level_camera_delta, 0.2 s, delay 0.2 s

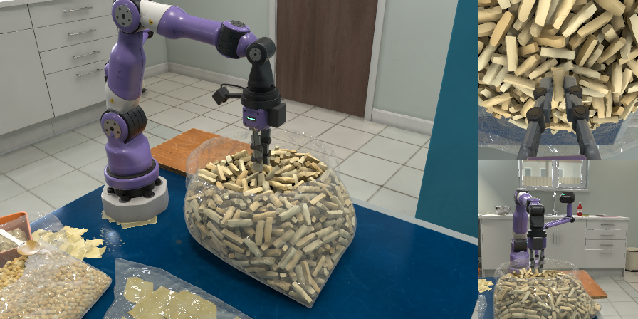R 31 387 721, 0 100 0, 55 0 83, 12. Camera 559, -1 47 88, 100 3 0

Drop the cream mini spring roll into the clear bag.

R500501501500500500527
